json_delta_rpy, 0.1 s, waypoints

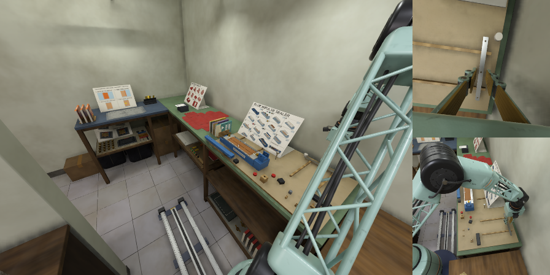R 212 -815 62, 0 0 -100, 0 -100 0, 30. Base. Camera 56 162 648, 72 -45 -53, -53 -85 0

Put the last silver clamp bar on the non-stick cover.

{"arm": {"position": {"x": -0.1, "y": -0.1, "z": -8.6}, "rotation": {"roll": 0.1, "pitch": 0.0, "yaw": 0.0}}, "base": {"forward": -0.1, "left": 0.0, "turn_left": 0.0}}
